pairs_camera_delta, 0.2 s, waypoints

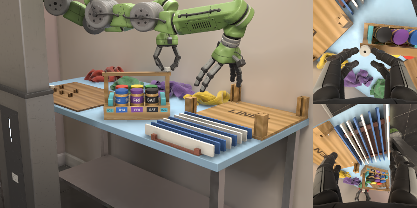R 211 -70 1380, -16 82 55, -89 13 -44, 126, tips 18 -74 147, 18 74 147, -18 74 147, -18 -74 147. L 45 -161 1747, 0 96 27, -100 3 -9, 29, tips 19 22 147, 18 -23 147, -18 -23 146, -18 23 147. Base. Camera 532, 0 -96 -27

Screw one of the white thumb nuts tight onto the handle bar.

R: position x=+0 y=+0 z=+0 index index_x=+0 index_y=+0 index_z=+0 middle middle_x=+0 middle_y=+0 middle_z=+0 ring ring_x=+0 ring_y=+0 ring_z=+0 | L: position x=+0 y=+0 z=+0 grip=-7 thumb thumb_x=+0 thumb_y=-3 thumb_z=+0 index index_x=+0 index_y=+3 index_z=-1 middle middle_x=+0 middle_y=+2 middle_z=+0 ring ring_x=+0 ring_y=-2 ring_z=+0 | base forward=+0 left=+0 turn_left=+0.0
